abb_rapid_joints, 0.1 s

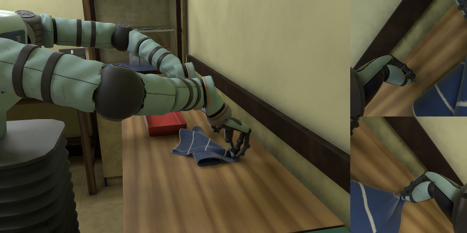R joints 78 34 -75 70 63 -68 84, 655 -94 820, 0 0 -100, 100 0 0, 0, tips 12 31 105, 20 38 104, 4 39 106. L joints 88 35 -92 71 69 -59 91, 652 89 820, 0 0 -100, -100 0 0, 0, tips 12 -35 105, 18 -42 105, 4 -41 105. Torso joints 217. Base. Camera 389 -828 1191, 13 94 -32, 99 -15 -3
T_ROB_R: MoveAbsJ [78.3,34.1,-75.0,70.4,63.5,-68.0,84.4], vmax, fine, tool0;
T_ROB_R: g_MoveTo 0.0;
T_ROB_R: Set_thumb [12.3,31.4,105.5];
T_ROB_R: Set_index [19.7,38.4,104.3];
T_ROB_R: Set_middle [4.1,39.4,105.9];
T_ROB_L: MoveAbsJ [87.9,34.9,-92.1,71.1,68.9,-59.4,91.1], vmax, fine, tool0;
T_ROB_L: g_MoveTo 0.0;
T_ROB_L: Set_thumb [11.6,-35.0,104.5];
T_ROB_L: Set_index [18.5,-41.6,104.8];
T_ROB_L: Set_middle [3.5,-41.1,105.0];
Set_torso [217.2];
Set_base [0.0,0.0,0.0];

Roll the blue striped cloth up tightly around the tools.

T_ROB_R: MoveAbsJ [78.2,35.2,-74.9,70.9,64.3,-64.8,78.4], vmax, fine, tool0;
T_ROB_R: Set_thumb [14.1,50.3,98.2];
T_ROB_R: Set_index [16.0,29.1,99.8];
T_ROB_R: Set_middle [4.0,33.1,102.1];
T_ROB_L: MoveAbsJ [91.0,37.4,-93.5,75.9,71.0,-61.4,93.7], vmax, fine, tool0;
T_ROB_L: g_MoveTo 1.1;
T_ROB_L: Set_thumb [12.6,-30.0,104.5];
T_ROB_L: Set_index [18.5,-48.6,106.8];
T_ROB_L: Set_middle [3.5,-48.1,106.0];
Set_torso [215.6];
Set_base [-0.1,0.0,0.0];
